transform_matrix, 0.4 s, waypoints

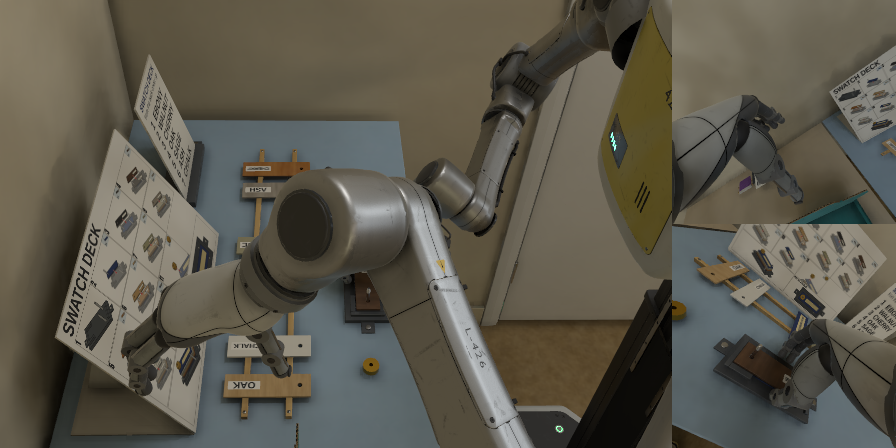R 429 -171 35, 2 -2 -100, 100 1 2, 53, tips 13 16 134, 26 86 135, 7 86 136, -11 43 70. L 617 300 479, 0 0 -100, -100 0 0, 104, tips 9 10 133, 25 -112 135, 6 -113 135, -11 -113 131. Base. Camera 527 689 1076, -3 -69 -73, -100 2 2
right matrix: -0.010 1.000 0.022 0.429 1.000 0.010 -0.015 -0.171 -0.015 0.022 -1.000 0.035; gripper: 0.053; thumb: 0.013 0.016 0.134; index: 0.026 0.086 0.135; middle: 0.007 0.086 0.136; ring: -0.011 0.043 0.070
left matrix: 0.000 -1.000 -0.002 0.617 -1.000 0.000 -0.001 0.300 0.001 0.002 -1.000 0.479; gripper: 0.104; thumb: 0.009 0.010 0.133; index: 0.025 -0.112 0.135; middle: 0.006 -0.113 0.135; ring: -0.011 -0.113 0.131
base: 0.000 0.000 0.000

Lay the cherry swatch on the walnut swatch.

right matrix: -0.307 0.951 0.028 0.469 0.952 0.307 -0.002 -0.217 -0.011 0.026 -1.000 0.134; ring: -0.011 0.043 0.071
left matrix: 0.000 -1.000 -0.002 0.618 -1.000 0.000 -0.002 0.300 0.002 0.002 -1.000 0.479
